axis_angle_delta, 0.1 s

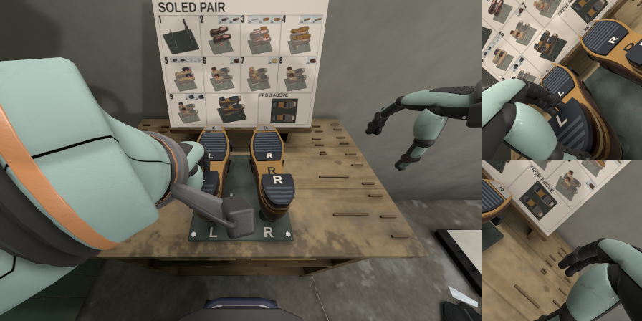R 429 -244 232, 0 0 -100, 100 0 0, 68, tips 12 -1 105, 18 80 106, 3 79 106. L 373 65 192, 2 -2 -100, -100 -2 -2, 54, tips 13 -7 105, 18 -74 105, 4 -74 105. Base. Head 0 33. Camera 236 -1 419, 64 0 -76, 0 -100 0

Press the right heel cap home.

right position: 0.0 0.1 0.0; gripper: 6.8; thumb: 0.0 0.1 0.0; index: 0.0 0.0 0.0; middle: 0.0 0.0 0.0
left position: 0.1 0.1 -0.1; gripper: 3.9; thumb: 0.1 -1.6 -0.1; index: 0.0 1.0 0.0; middle: 0.0 0.6 -0.1
head: -0.2 -0.2
